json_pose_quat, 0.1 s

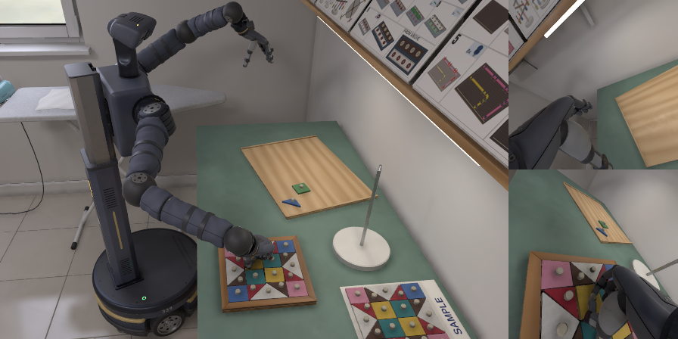R 184 -705 840, 4 2 -100, 89 46 5, 3, tips 18 34 106, 18 58 108, 7 45 63, -11 43 56, -22 42 51. L 538 -91 1218, 0 0 -100, -100 0 0, 96, tips 15 12 123, 21 -106 124, 4 -106 125, -13 -107 122, -28 -104 102. Base. Camera -251 -1422 1740, 42 72 -56, 87 -49 2
{"right": {"position": [0.184, -0.705, 0.840], "rotation": [0.011, 0.518, 0.855, 0.020], "gripper": 0.003, "thumb": [0.018, 0.034, 0.106], "index": [0.018, 0.058, 0.108], "middle": [0.007, 0.045, 0.063], "ring": [-0.011, 0.043, 0.056], "little": [-0.022, 0.042, 0.051]}, "left": {"position": [0.538, -0.091, 1.218], "rotation": [0.000, -0.707, 0.707, 0.000], "gripper": 0.096, "thumb": [0.015, 0.012, 0.123], "index": [0.021, -0.106, 0.124], "middle": [0.004, -0.106, 0.125], "ring": [-0.013, -0.107, 0.122], "little": [-0.028, -0.104, 0.102]}, "base": [0.000, 0.000, 0.000]}

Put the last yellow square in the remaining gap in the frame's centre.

{"right": {"position": [0.184, -0.706, 0.837], "gripper": 0.000, "thumb": [0.018, 0.038, 0.104], "index": [0.020, 0.051, 0.105], "middle": [0.007, 0.045, 0.062], "ring": [-0.011, 0.043, 0.055], "little": [-0.021, 0.041, 0.051]}}
